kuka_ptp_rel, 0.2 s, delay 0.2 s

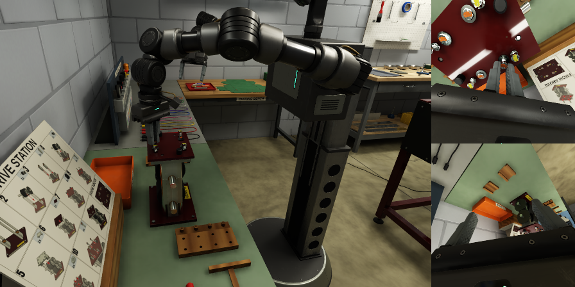R joints 119 70 -99 125 -70 19 95, 455 -334 1122, 25 40 -88, -85 53 0, 100. L joints 108 6 -125 57 -72 33 91, 658 176 1037, 0 0 -100, 75 66 0, 12. Torso joints 765. Camera 667 950 1394, -24 -87 -43, -97 24 4

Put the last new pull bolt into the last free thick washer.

R: PTP_REL {A1 0.03, A2 0.03, A3 0.02, A4 0.07, A5 -0.02, A6 0.01, A7 0.05}
L: PTP_REL {A1 -1.40, A2 0.48, A3 2.54, A4 -0.97, A5 -1.86, A6 -2.26, A7 8.73}
L: GRIP(0.0)
